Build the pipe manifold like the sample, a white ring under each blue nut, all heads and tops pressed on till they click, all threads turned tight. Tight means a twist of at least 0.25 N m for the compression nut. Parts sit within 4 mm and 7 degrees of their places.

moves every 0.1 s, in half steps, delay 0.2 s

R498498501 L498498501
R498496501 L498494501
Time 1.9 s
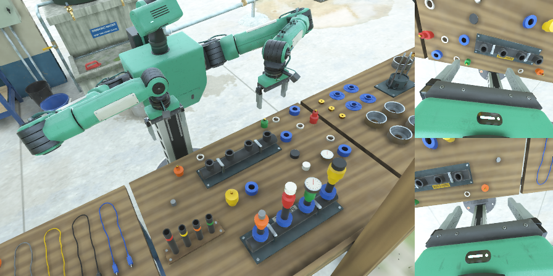C546 R447672423500600500414500449110e362630388 L546675460500600500415500448110e586635542

R498486501e502490499 L497486502e501488497
R497474502e502476499 L497472502e501474497
R497460502e502462499 L498460501e501462497
R497452502e502456499 L498452501e501456497
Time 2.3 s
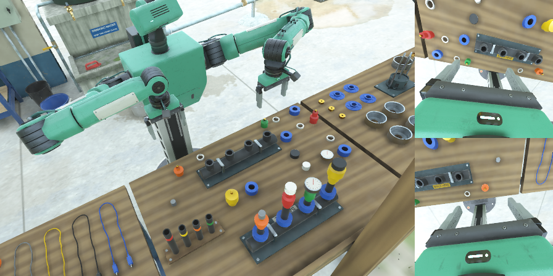C546 R447670423499600500414500449110e362629388 L546674460500600500415500448110e586634542

R498442501e503452501 L498444501e499452496
R499446503e503454501 L497444502e499452496
R499452503e502458499 L498452501e501456497
R498456501e502460499 L498456501e501458497
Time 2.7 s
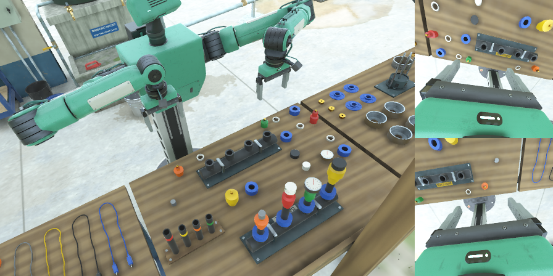C546 R446659423499600500414500449110e362620388 L546663460500600500415500448110e586625542

R498456501e502460499 L498456501e501458497
R498456501e502460499 L498456501e501458497
R497460502e502460499 L499460503e501460497
R497458502e500460500 L498458504e501458497
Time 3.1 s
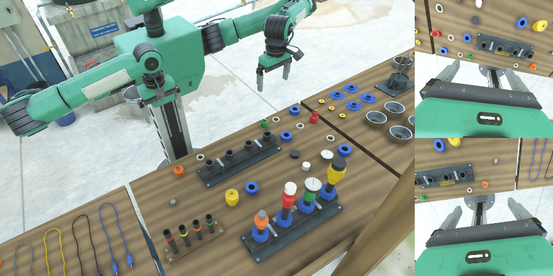C546 R447650423499600500414500449110e362610388 L546653460500600500415500448110e586616542

R498458501e502460499 L497456502e501458497
R498458501e502460499 L497456502e499458496
R498458501e502460499 L498458501e499458496
R497456502e502460499 L498458501e499458496
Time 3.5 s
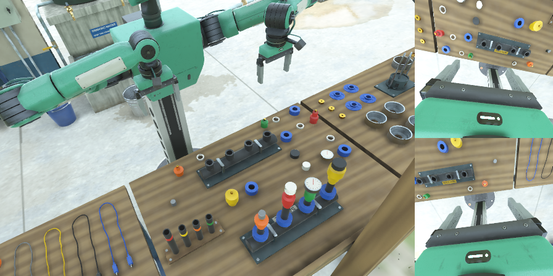C546 R447641423499600500414500449110e362601388 L546645460500600500415500448110e586607542

R497460502e502460499 L498458501e501460497
R497468502e501464497 L497466502e501462497
R498480501e501478497 L497480502e501474497
hold
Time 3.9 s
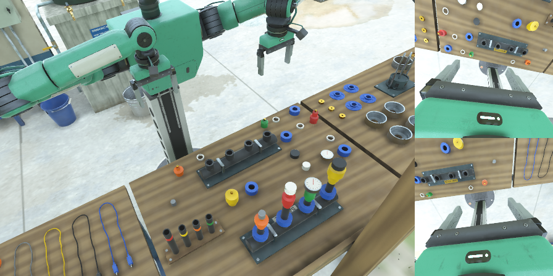C546 R446632423499600500414499449110e362592388 L546636460500600500415500448110e586598542

L498498501
hold
hold
hold
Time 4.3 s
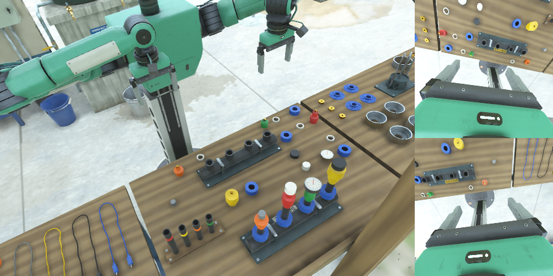C546 R447631423499600500414500449110e362589388 L546635460500600500415500448110e586594543

B501503500
B503512498
B506527495
B508542493
B510552492
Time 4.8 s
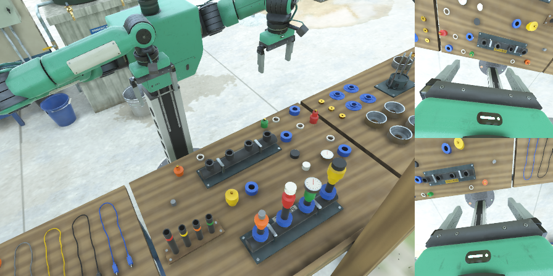C546 R447631423500600500414500449110e364589388 L547634460500600500415500448110e588594543

B511554492
R502498506 B511550493
B509541494
B506527495
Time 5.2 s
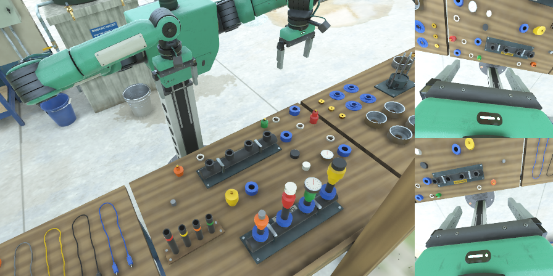C546 R463631429499600500413500451110e380589397 L564635464500600500414500450110e607595546

hold
hold
hold
hold
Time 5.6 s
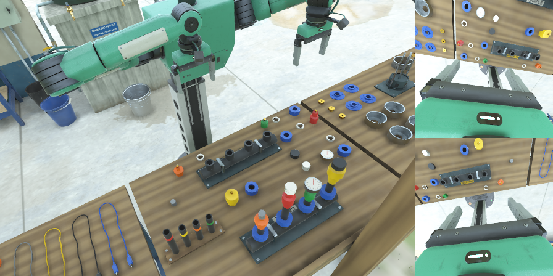C546 R477631434499600500412499452110e389590401 L578635466499600500413499451110e620594547

hold
hold
hold
hold
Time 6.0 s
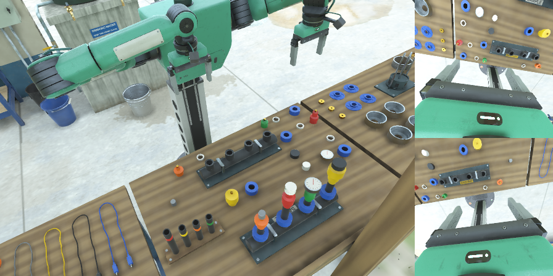C546 R475631433500600500412500452110e390589401 L576635466500600500413500451110e619594547

hold
hold
R497502502 L499500503
R499518506 L516510509
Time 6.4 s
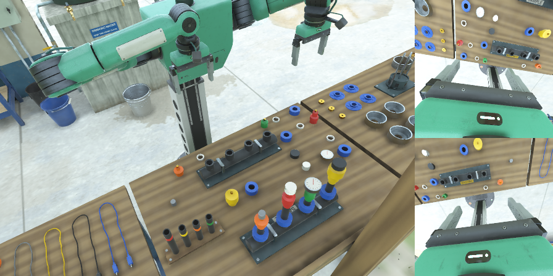C546 R476631433499600500412500452110e390589401 L577635466500600500413500451110e619594548

R496542508500500500491 L531522517
R492572513 L553538527
R490596517500500500487e496540488 L572550533
R488612518 L585560539
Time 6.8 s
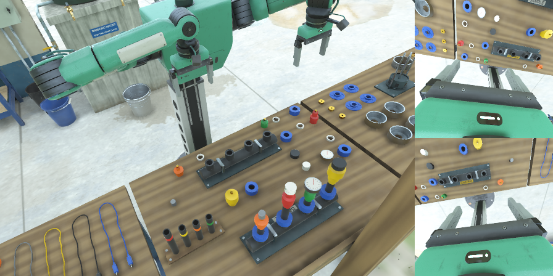C546 R475635434499600500412500452104e390592400 L580637468500600500413500451110e620597550

R486620519500500500489 L590564542
R486622519 L591564544
R488620518499500498488e508562487 L590564542e495534559
R485620517e508562490 L583562540
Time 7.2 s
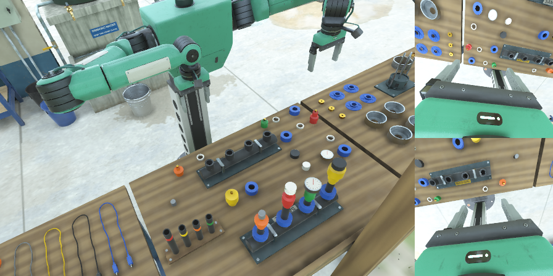C546 R474655437499600500412499452081e390602397 L595648474499600500413500451110e622607564

R485620520500500500489e513566491 L574558534
R483620521500500500500e509572492 L550550524
R481620522e511576495 L527540515e498504504
R481620525e512578499 L509520506e501512504
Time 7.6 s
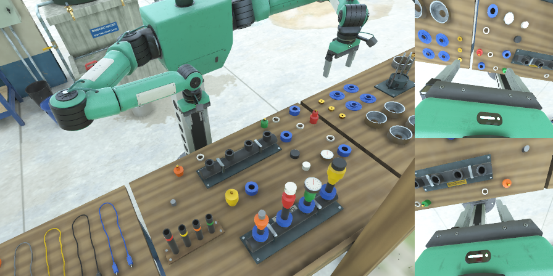C546 R471684441499600500412500452057e392616395 L616663484499600500413499451110e620614577

R481618525e511578502 Le502510499
R481618525e509576506
R482618527
R484614523
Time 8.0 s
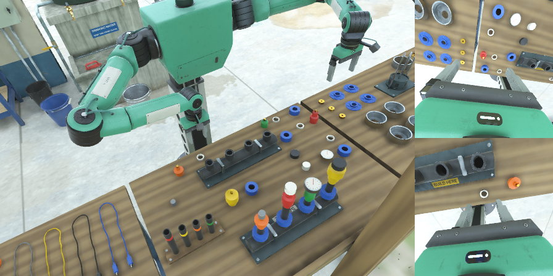C546 R468710446500600500412500453057e394632395 L620669486499600500413500451110e620616579

R485604517499498498500
R490580510
R493554505
R497526502
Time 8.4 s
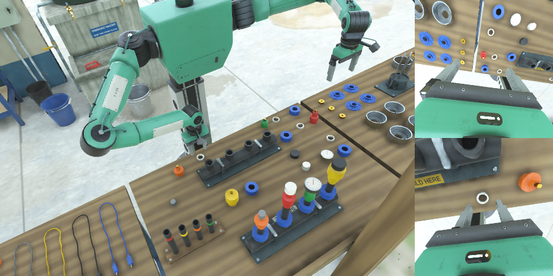C546 R465735451500600500412500452057e396649397 L620669486500600500413500451110e620616579

R498508501
hold
hold
hold
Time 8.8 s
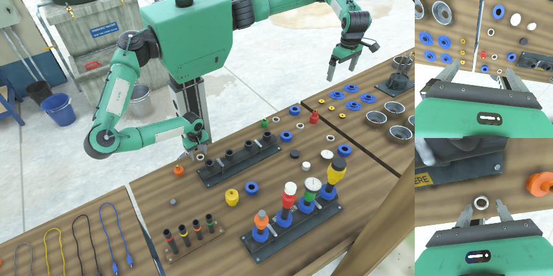C546 R465742452500600500412500452057e396653399 L620669486500600500413500451110e620616579

hold
L496496501
R497496502 L494496502
hold
L497496502
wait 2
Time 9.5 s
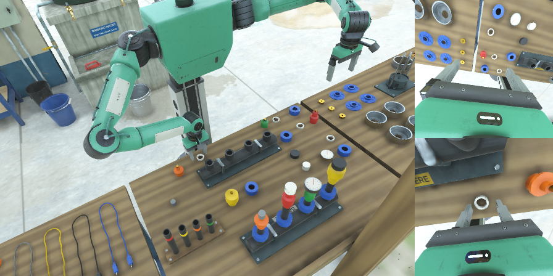C546 R465742452500600500412500452057e396653399 L619669486500600500413500451110e620616579

R504514499
R510526500500500500475
R507520503
hold
hold
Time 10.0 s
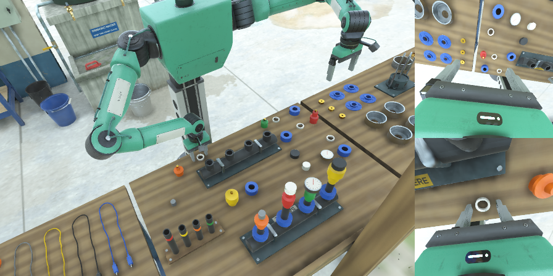C546 R466745452500600500412500452051e398655399 L619669486500600500413500451110e620616579

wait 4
R497500499
hold
hold
R497484499
R499462498e502474492
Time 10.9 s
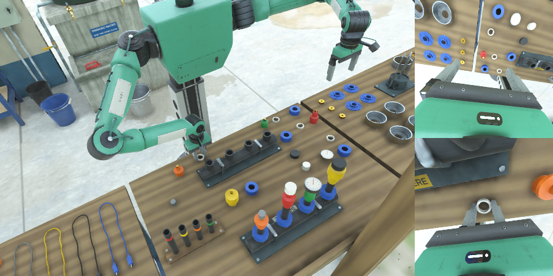C546 R466745452500600500412500452035e398655399 L619669486500600500413500451110e620616579

R505434487
R512416472
R521412454
R529416436
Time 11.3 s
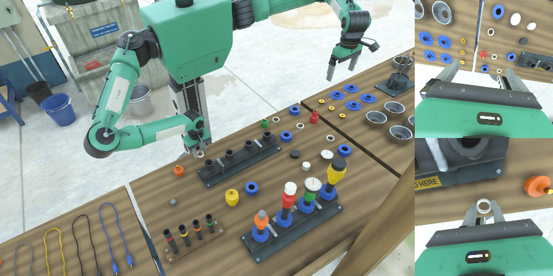C546 R467736450500600500412500452035e398650397 L619669486500600500413500451110e620616579

R535424425
R536436422
R532456430500502500500
R523476445
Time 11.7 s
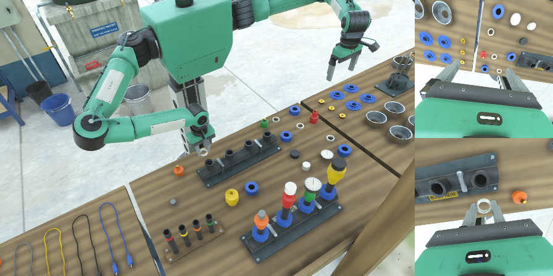C546 R474719436500600500412500452035e395636395 L619669486500600500413500451110e620616579

R513502469
R502522489e512506499
R499520498
hold
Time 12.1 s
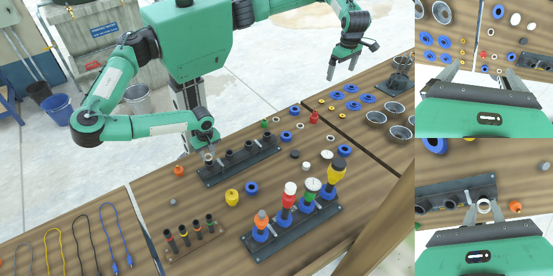C546 R479716426500600501412500453035e395632394 L619669486500600500413500451110e620616579

R497500502
R497500502
R497502502
R498510501
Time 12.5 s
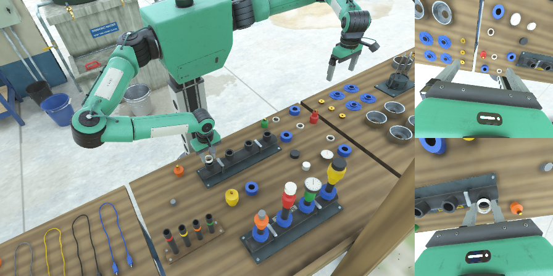C546 R479718426500600500412500452035e396632394 L619669486500600500413500451110e620616579

R499520503
R498524501
R497520502
R497512502
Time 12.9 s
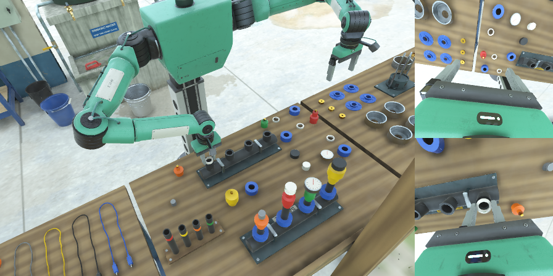C546 R479721426500600500412500453035e397634394 L619669486500600500413500451110e620616579

hold
hold
hold
R498500501
hold
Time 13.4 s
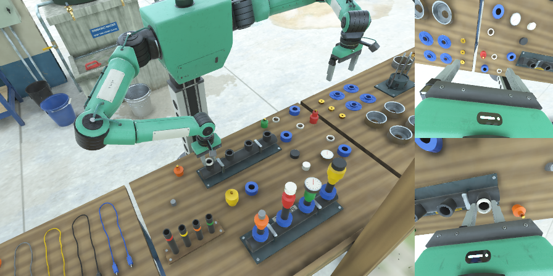C546 R479723426500600500412500453035e397635394 L619669486500600500413500451110e620616579

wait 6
R498498501500500500517
hold
hold
hold
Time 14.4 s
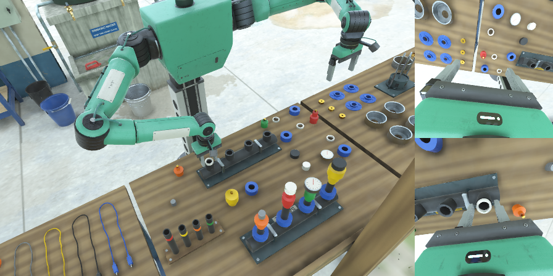C546 R479723426500600500412500452052e397635394 L619669486500600500413500451110e620616579

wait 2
R499484498500498500500
R507470495500496500505
R530476484500490500500
R558494468499482498509
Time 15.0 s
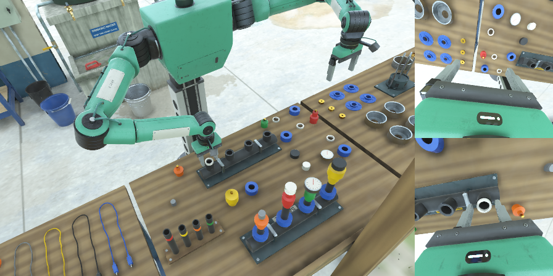C546 R479721426500600500412500452054e397635394 L619669486500600500413500451110e620616579

R585512451499472498500
R601524442500464500507
R607530441498458501500
R607532441497456499500
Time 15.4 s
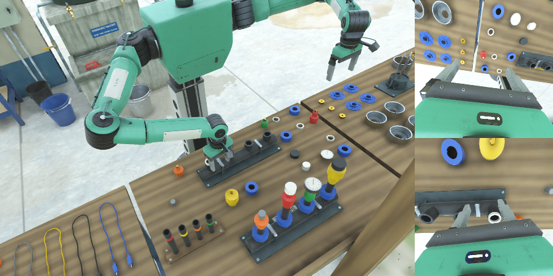C546 R493721418500600500421500438073e407634393 L619669486500600500413500451110e620616579

R599540446499460498500
R582548453499466498500
R550552470499478498500
R521548488499488498500
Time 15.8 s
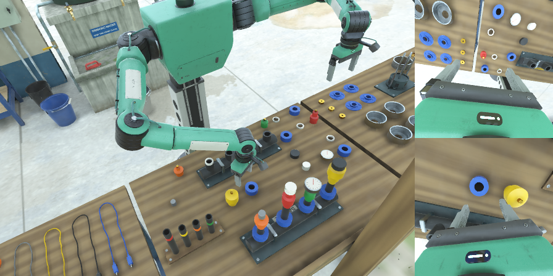C546 R516729407499600501443500418073e427638394 L620669486500600500413500451110e620616579

R502528496499494498500
R497508499
hold
hold
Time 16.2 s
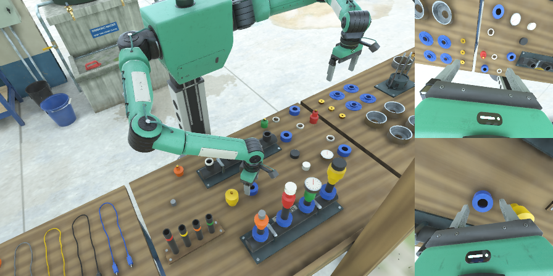C546 R521737404500600500450500413073e435644397 L619669486500600500413500451110e620616579

R498514504
R499530506
R499538506e516520509
R498534504e515516507
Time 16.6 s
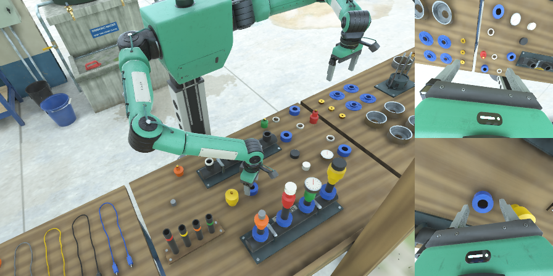C546 R521739404500600500450500413073e435644397 L619669486500600500413500451110e620616579

R497520502
hold
R498498501
R498498501500500500475
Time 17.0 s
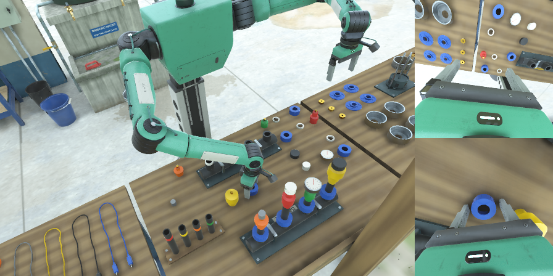C546 R521745405500600500450500413073e437648398 L619669486500600500413500451110e620616579

hold
hold
hold
hold
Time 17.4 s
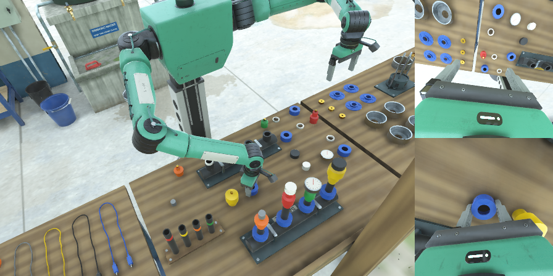C546 R521745405500600500450500413053e438648398 L619669486500600500413500451110e620616579

R497498499499500498495
hold
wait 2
R495480503500498500500
R492458506500494500500
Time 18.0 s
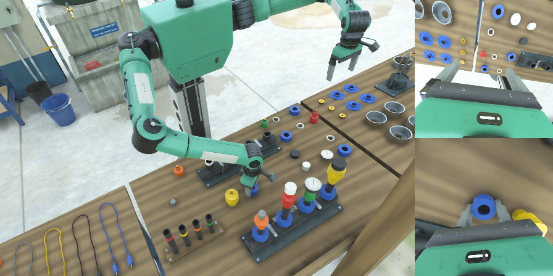C546 R521745405500600500450500413052e437648398 L619669486500600500413500451110e620616579

R474434515500484500500
R454420529501472502500
R434416538501462502500
R421422547501456502500
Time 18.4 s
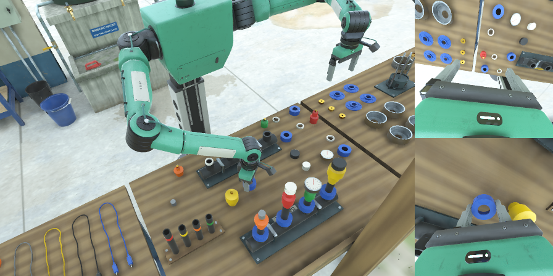C546 R518736407500600500457500410052e434643396 L620669486500600500413500451110e620616579

R414428552501452502500
R414428552501452502500
R414428552501454502500
R416432551501458502500
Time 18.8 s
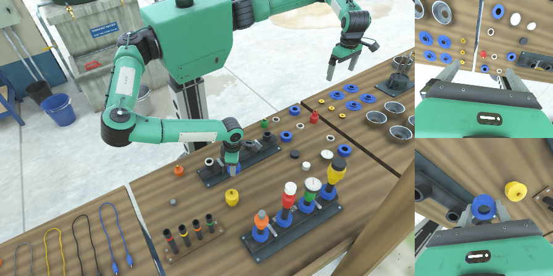C546 R502719416501600499489500401052e419631393 L619669486500600500413500451110e620616579

R426448544501468502500
R440470536501478502500
R463500523501486502500
R482522510e497508499
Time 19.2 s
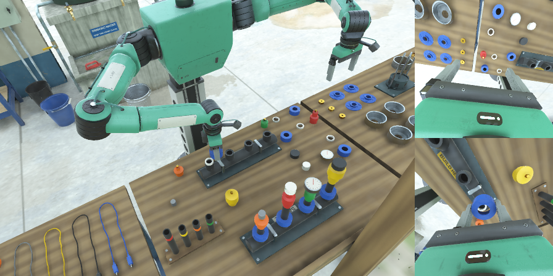C546 R486707425501600499515499401052e404622393 L619669486500600500413500451110e620616579

R494520502e506506501
hold
R498500501
hold
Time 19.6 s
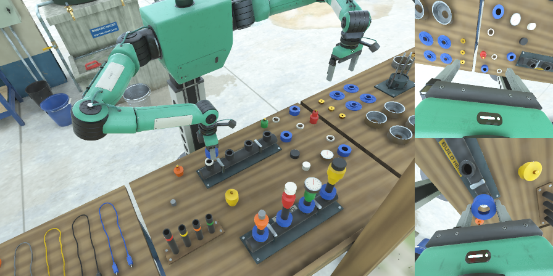C546 R483710427500600500520500402052e402623393 L619669486500600500413500451110e620616579

R496502501
R488516501
R482530498
R477538499
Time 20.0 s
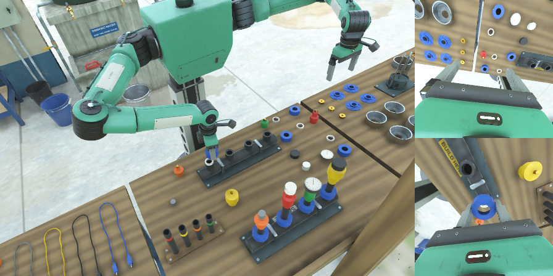C546 R483710427500600500520500402052e402623393 L619669486500600500413500451110e620616579

R479536498
R486532500
R493528500
R497526499
